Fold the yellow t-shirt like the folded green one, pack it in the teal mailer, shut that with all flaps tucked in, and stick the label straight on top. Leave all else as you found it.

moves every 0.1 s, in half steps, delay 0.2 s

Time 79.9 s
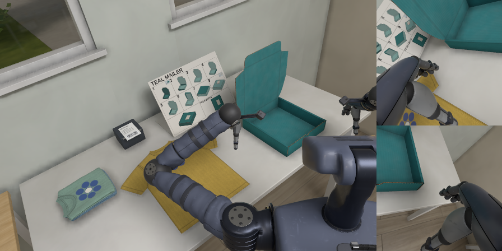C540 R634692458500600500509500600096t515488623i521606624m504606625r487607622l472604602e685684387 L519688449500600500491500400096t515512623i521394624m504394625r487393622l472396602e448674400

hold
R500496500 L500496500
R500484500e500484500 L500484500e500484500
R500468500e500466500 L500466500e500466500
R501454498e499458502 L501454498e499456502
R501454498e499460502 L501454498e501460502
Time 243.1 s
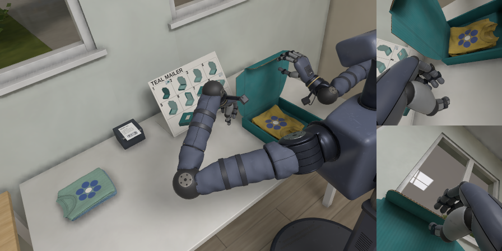C540 R576646506437516576490401512028t515525624i521568625m504568625r487569622l473571609e678661511 L517675461500600500454500411026t515474625i521432625m504432625r487433622l473431609e476661375

hold
hold
hold
hold
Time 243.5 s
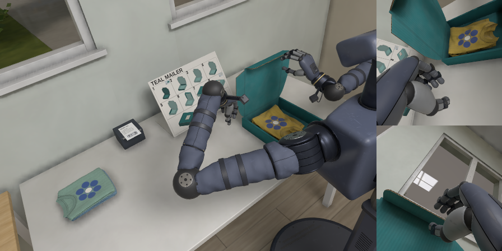C540 R580646507433517573488402513028t515525624i521568625m504568625r487569622l473571609e685659509 L517675461500600500454500411026t515474625i521432625m504432625r487433622l473431609e476661375

hold
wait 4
R503508505496498501500t500502500i500499500m500499500r500498500l500498500 L499498502501496496500t500499500i500501500m500501500l500501500
R504520507491496502500t500507498i500497499m500498499 L499498504501494490500
R507526510489496503500t500502500i500499500m500499500 L500496506501492488500
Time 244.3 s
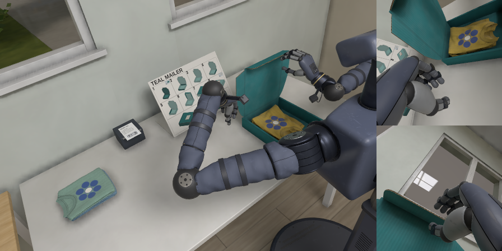C540 R580646507434517573488402513028t515525624i521568625m504568625r487569622l473571609e685659509 L517675461500600500454500411026t515474625i521432625m504432625r487433622l473431609e476661375

R507528512487494502500t500506499i500497500m500498500 L500496506501490488500
R508528515485494502500t501509498i500495499m500497499 L500496506503488484500
R512528516485494502500t500497501i500501500m501500500 L498496508503486482500
R514524517482492503500e534496485 L498494508501486482500
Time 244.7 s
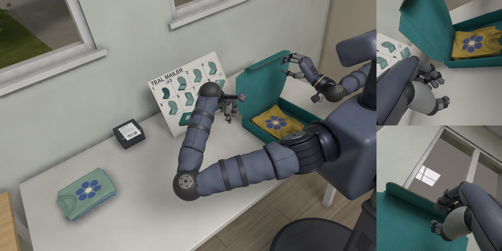C540 R581652509430523568489403522019t515531623i521565625m504566625r488567622l473569609e689662507 L517674463510599502461505408024t515473625i521433625m504433625r487433622l473431609e476661374

R515520519480492505500i500503501m500501501e537488486 L500494508502486480500
R521518523478492504500 L499494510504484480500
R524518524476490503500 L500494508504482478500
R528518527476490503500 L500492508503482476500
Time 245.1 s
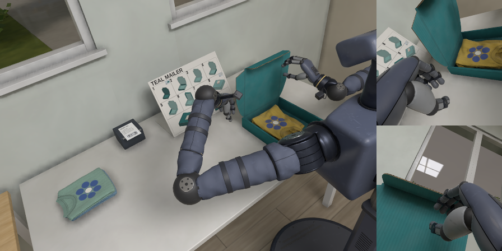C540 R583657512426529561490406533024t515528624i521566625m504566625r488567622l473569609e696661504 L518673465522597505471511405024t515473625i521433625m504433625r487433622l473431609e477660370

R529516529474490505500 L499492510503482474500
R530512532474488505500 L499492512503480474500
R532508532474488505500 L499492512503480474500
R534504533472488504500 L501492513503480474500
